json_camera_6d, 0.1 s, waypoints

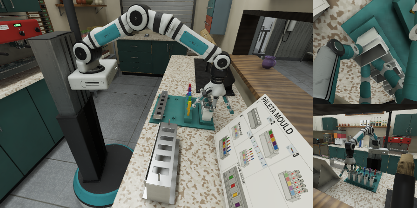R 289 19 809, 0 84 54, 17 -53 83, 24, tips 0 -20 146, 100 -33 140, 11 17 147, -10 17 147, -98 -32 141. Base. Camera 561, 0 -84 -54
{"arm": {"position": [0.289, 0.019, 0.809], "rotation": [-0.985, -0.091, 0.147, 0.172, -0.532, 0.829], "gripper": 0.024, "thumb": [0.000, -0.020, 0.146], "index": [0.100, -0.033, 0.140], "middle": [0.011, 0.017, 0.147], "ring": [-0.010, 0.017, 0.147], "little": [-0.098, -0.032, 0.141]}, "base": [0.000, 0.000, 0.000]}

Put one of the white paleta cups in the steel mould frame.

{"arm": {"position": [0.289, 0.014, 0.806], "rotation": [-0.983, -0.097, 0.159, 0.186, -0.526, 0.830], "gripper": 0.009, "thumb": [0.000, -0.010, 0.141], "index": [0.098, -0.032, 0.141], "middle": [0.007, 0.009, 0.143], "ring": [-0.007, 0.008, 0.143], "little": [-0.099, -0.032, 0.140]}, "base": [0.000, 0.000, 0.000]}
